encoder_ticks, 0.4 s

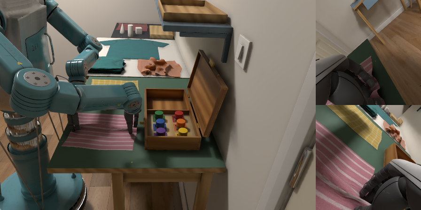R joints 68 44 -82 82 102 -49 -57, 504 -172 16, 0 1 -100, 17 98 1, 20, tips 15 21 125, 21 56 127, 4 56 126. L joints 55 1 -89 98 40 -59 12, 287 -168 15, 0 0 -100, -10 99 0, 17, tips 15 -27 124, 21 -66 125, 4 -52 125. Torso joints 291. Base. Camera 531 -979 583, 7 86 -50, 100 -6 5
2819,2543,1120,2977,3207,1492,1404,20,15,21,125,21,56,127,4,56,126,2675,2061,1034,3160,2506,1382,2184,17,15,-27,124,21,-66,125,4,-52,125,291,0,0,2048

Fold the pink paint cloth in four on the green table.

2816,2542,1119,2971,3206,1491,1399,15,15,21,124,21,56,126,4,47,126,2673,2062,1033,3155,2506,1386,2181,5,16,-40,121,21,-59,123,5,-47,124,290,0,0,2048
